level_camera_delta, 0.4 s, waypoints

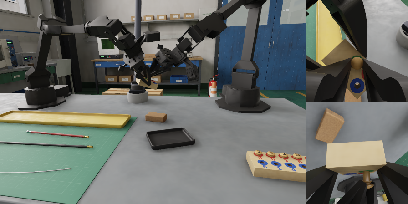R -23 113 665, 45 83 33, -29 -22 93, 44. L -8 97 671, -71 65 26, 45 14 88, 13. Camera 255, -1 28 96, 100 3 0

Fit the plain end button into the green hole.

R499501500500500500490 L497504500501501499490
